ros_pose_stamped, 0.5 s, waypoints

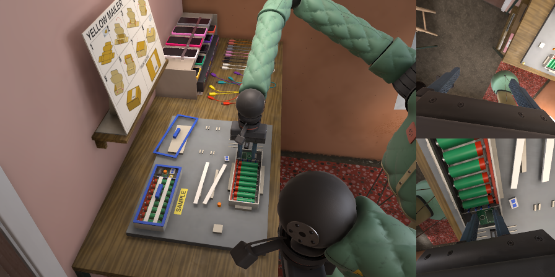R 657 -47 50, 0 0 -100, 99 -14 0, 32. L 630 536 325, 0 0 -100, 0 -100 0, 110. Camera 741 786 865, 4 -74 -67, -100 -4 -2
right_pose: {position: {x: 0.6571, y: -0.0474, z: 0.0500}, orientation: {x: -0.755, y: -0.656, z: 0.001, w: 0.002}}
right_gripper: {position: 0.0324}
left_pose: {position: {x: 0.6302, y: 0.5361, z: 0.3251}, orientation: {x: 1.000, y: 0.000, z: -0.001, w: 0.001}}
left_gripper: {position: 0.1100}

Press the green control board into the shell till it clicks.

right_pose: {position: {x: 0.6570, y: -0.0472, z: 0.0492}, orientation: {x: -0.752, y: -0.659, z: 0.000, w: 0.003}}
right_gripper: {position: 0.0244}
left_pose: {position: {x: 0.6301, y: 0.5366, z: 0.3250}, orientation: {x: 1.000, y: 0.000, z: 0.000, w: 0.000}}
